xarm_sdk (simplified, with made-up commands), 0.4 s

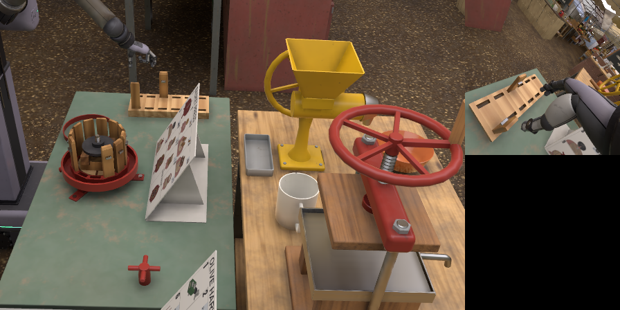R 530 -140 226, -4 12 -99, 97 26 0, 68, tips 13 1 105, 20 81 106, 5 83 106, -8 34 55. Base. Camera 755 -2003 1225, 6 79 -60, 100 -3 6
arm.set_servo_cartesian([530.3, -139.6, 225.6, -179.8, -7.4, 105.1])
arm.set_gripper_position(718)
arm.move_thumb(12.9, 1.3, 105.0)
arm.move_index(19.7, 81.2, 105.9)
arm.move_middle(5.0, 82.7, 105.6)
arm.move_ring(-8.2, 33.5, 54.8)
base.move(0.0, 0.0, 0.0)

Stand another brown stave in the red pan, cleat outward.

arm.set_servo_cartesian([530.6, -137.5, 208.6, -180.0, -2.2, 158.7])
arm.set_gripper_position(378)
arm.move_thumb(12.8, 17.0, 105.0)
arm.move_index(19.7, 62.9, 105.6)
arm.move_middle(5.0, 63.3, 105.7)
arm.move_ring(-8.2, 33.8, 55.0)
base.move(0.0, 0.1, 0.0)
